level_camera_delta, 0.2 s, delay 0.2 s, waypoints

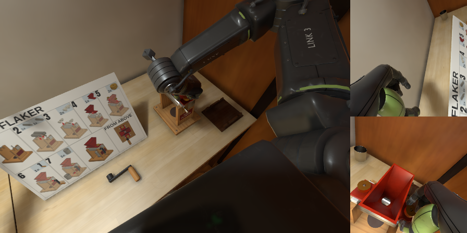R 31 430 380, -10 98 15, 80 -1 60, 16, tips 16 27 124, 16 73 126, 7 44 74, -10 40 66, -21 39 59. L -515 290 277, -1 100 0, -23 0 -97, 25, tips 15 -19 125, 15 -74 125, 7 -43 74, -10 -41 66, -21 -39 60. Base. Head -29 56. Camera 1419, 0 83 56, 100 0 0

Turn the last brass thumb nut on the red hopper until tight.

R532500493499500500499t499498500i499493499r500500499l500500500 L501499500500500500499t500501499i500500500m500499500r500500500l500500500 B500500500 E502500
